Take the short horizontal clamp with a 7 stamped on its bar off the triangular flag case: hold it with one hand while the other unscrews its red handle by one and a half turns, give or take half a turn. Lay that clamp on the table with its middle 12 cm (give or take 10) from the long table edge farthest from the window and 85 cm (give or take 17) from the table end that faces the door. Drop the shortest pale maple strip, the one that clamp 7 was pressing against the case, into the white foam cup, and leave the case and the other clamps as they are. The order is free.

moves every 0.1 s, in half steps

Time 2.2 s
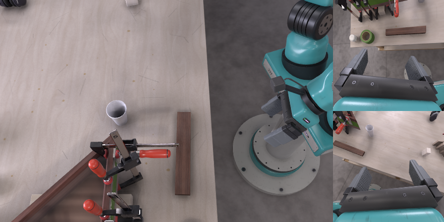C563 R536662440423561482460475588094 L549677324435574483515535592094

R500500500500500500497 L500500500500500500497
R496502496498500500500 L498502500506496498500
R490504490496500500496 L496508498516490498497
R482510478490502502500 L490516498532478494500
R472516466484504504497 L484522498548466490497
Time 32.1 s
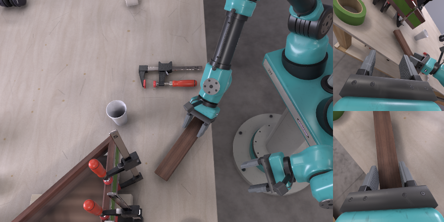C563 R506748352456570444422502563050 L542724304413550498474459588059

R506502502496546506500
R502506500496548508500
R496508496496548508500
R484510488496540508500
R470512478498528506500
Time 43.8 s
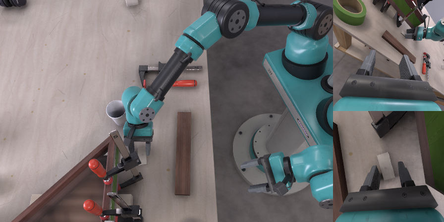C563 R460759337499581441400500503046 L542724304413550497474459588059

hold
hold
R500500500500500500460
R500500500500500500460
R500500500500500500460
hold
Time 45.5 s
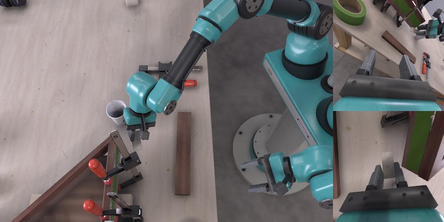C563 R458739345475590463414462466028 L542724304413550498474459588059

R482442530538452560500
R476450536536452556500
R470458544534452552500
R466464550534452550500
R466470550534452546500
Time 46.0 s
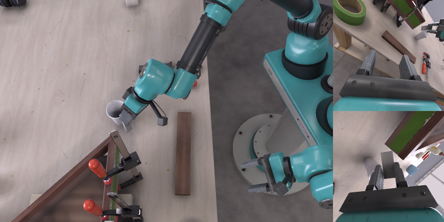C563 R451726356444579474466450420028 L542724304413549498474459588059

R464474552534450544500
R464484554534450542500
R468496552534452538500
R476504542528460528500
R486506528518474518500
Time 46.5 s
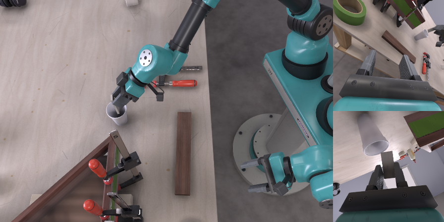C563 R443723370432566468520475405028 L542724304413549498474459588059

R492506514510486510500
hold
R500500500
hold
hold
R498508500
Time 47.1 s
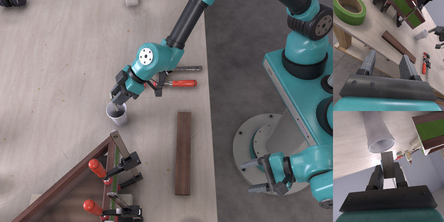C563 R442723372431564467527480406028 L542724304413550498474459588059

R498518500
R496530498
R496538498
R498532500
R500520500500500500512
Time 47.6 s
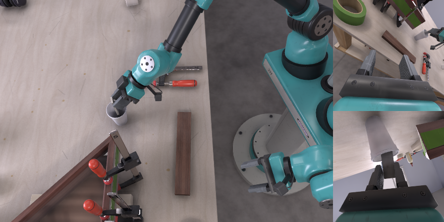C563 R441731371431564467527480406028 L542724304413550498474459588059

hold
hold
hold
hold
hold
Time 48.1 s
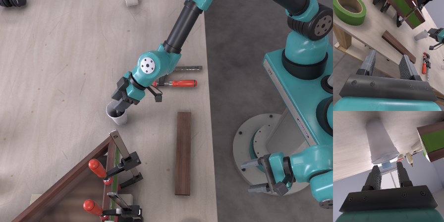C563 R441732371431564467527480406040 L542724304413550498474459588059

hold
R502492502500500500506
R506480504500500500513
R514462506
R524448510500500500507
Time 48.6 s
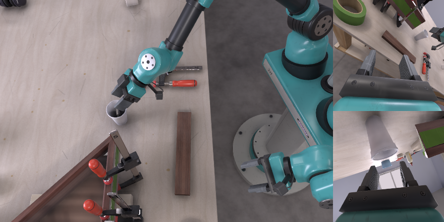C563 R443728372431564467527480406053 L542724304413550498474459588059

R538442518
R550444526
R558450530
R558460530
R546472522
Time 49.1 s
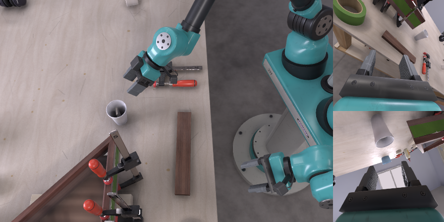C563 R456713379431564467527480406060 L542724304413550498474459588059

R530484514500500498503
R512494506
hold
R500500500
hold
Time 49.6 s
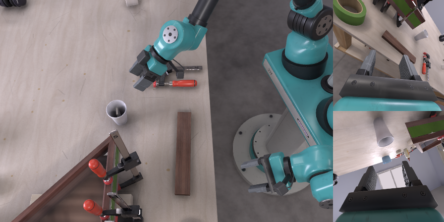C563 R460711381431565467527480406063 L542724304413550498474459588059

hold
hold
hold
hold
hold
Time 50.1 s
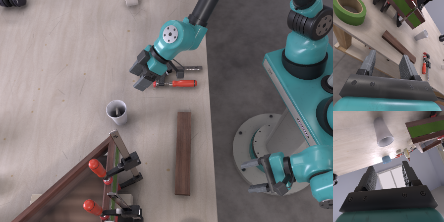C563 R460711381431565467527480406063 L542724304413550498474459588059

hold
hold
hold
hold
hold
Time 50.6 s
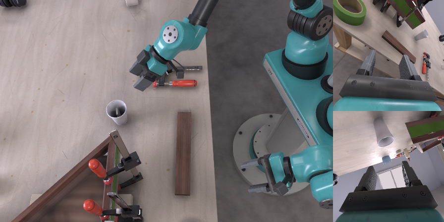C563 R460711381431565467527480406063 L542724304413550498474459588059

hold
hold
hold
hold
hold
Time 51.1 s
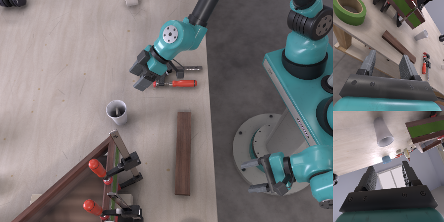C563 R460711381431565467527480406063 L542724304413550498474459588059

done
